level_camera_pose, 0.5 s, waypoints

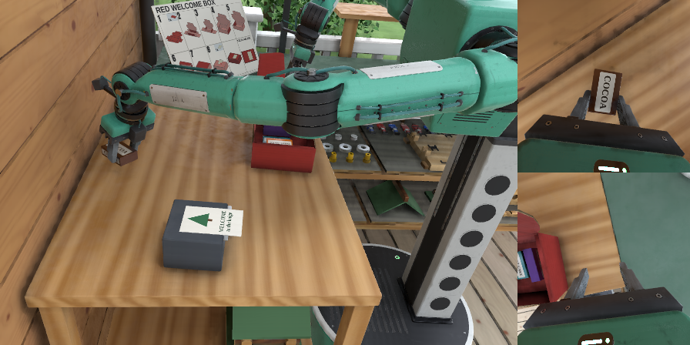R 138 499 1303, -26 97 0, 0 0 100, 60. L -277 538 857, -26 94 22, 64 0 77, 48. Base. Camera 605, 5 55 83, 100 -8 0
R534625576474597500500500600060 L431635464474594522564500577048 B500500500

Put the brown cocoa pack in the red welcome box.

L436623461473594521562500578038
